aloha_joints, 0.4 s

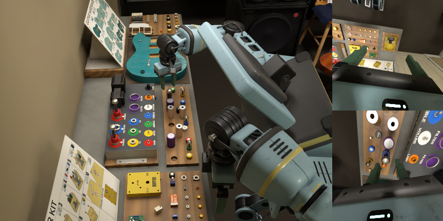R joints 129 74 -91 105 -87 95 -88, 472 -428 112, 0 0 -100, 87 50 0, 42. L joints 33 129 38 118 143 -98 46, 315 295 361, 0 0 -100, 0 100 0, 110. Torso joints 341. Base. Camera 404 811 1081, 5 -74 -67, -100 -5 -2
[0.581, 2.256, 0.664, 2.059, 2.501, -1.716, 0.797, 1.00, 2.249, 1.286, -1.587, 1.841, -1.510, 1.664, -1.536, 0.38, 0.341, 0.000, 0.000, 0.000]

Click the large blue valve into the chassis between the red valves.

[0.581, 2.256, 0.664, 2.059, 2.501, -1.716, 0.797, 1.00, 2.244, 1.305, -1.587, 1.851, -1.511, 1.664, -1.541, 0.38, 0.341, 0.000, 0.000, 0.000]
